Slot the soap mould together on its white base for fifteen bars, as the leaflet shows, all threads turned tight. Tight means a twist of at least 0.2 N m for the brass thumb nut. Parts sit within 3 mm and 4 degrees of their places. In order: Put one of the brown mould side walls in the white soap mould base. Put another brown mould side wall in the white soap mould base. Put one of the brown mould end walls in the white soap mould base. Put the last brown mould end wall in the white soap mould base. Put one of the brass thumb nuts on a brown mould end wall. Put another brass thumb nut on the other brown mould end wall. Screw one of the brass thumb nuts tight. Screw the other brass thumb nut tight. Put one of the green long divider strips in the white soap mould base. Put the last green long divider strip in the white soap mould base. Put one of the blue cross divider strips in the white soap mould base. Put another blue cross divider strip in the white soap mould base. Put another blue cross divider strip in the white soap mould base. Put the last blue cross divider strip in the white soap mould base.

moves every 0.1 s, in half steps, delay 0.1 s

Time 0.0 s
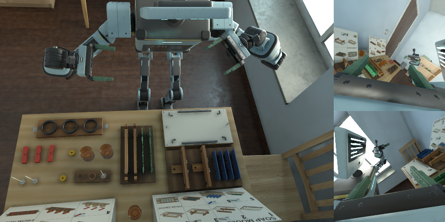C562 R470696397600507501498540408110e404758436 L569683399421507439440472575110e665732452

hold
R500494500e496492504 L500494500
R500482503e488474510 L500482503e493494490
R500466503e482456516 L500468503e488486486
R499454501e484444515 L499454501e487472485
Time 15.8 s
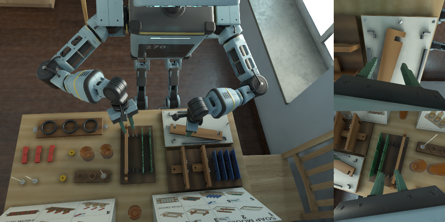C562 R485745348521591463414500450028e406719397 L556770364501600501511499599066e624723399

L500510500
L500512500
L500512500
L500512500
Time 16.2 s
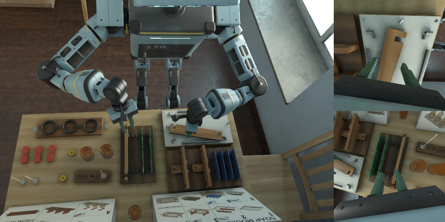C562 R485745348521591463414500450028e406719397 L556773364501600501511499599066e624724399

L500510500
L500510500
L500512500
L500512500
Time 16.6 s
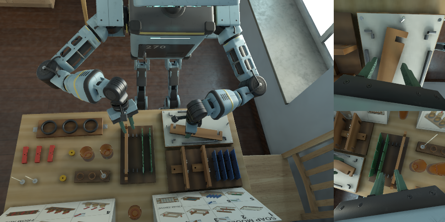C562 R485745348521591463414500450028e406719397 L556775364501600501511499599066e624725400

L500512500
L500510500
L500508500
L500506500
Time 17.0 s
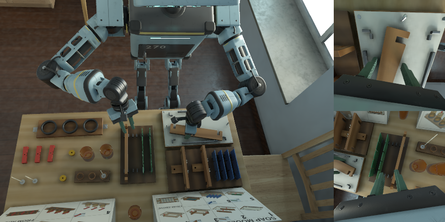C562 R485745348521591463414500450028e406719397 L556778364501600501511499599066e624726400

L500504500
L500504500
L500506500
L500500500
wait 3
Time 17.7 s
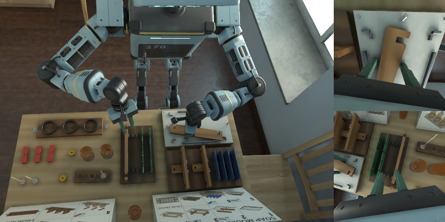C562 R485745348521591463414500450028e406719397 L556778364501600501511499599066e624726400

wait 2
L500500500500500500460
L500500500500500500460
L500500500500500500460
L500500500500500500460
L500500500500500500490
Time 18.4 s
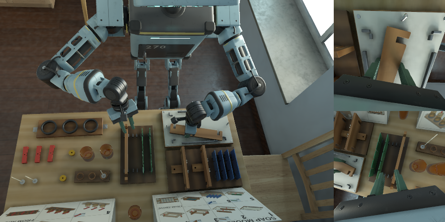C562 R485745348521591463414500450028e406719397 L556778364501600501511499599050e624726400

L500500500500500500490
L500500500500500500490
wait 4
R500500500500500500506 L500480500
L500458500
L500436500500498500500
L500428500503492500500
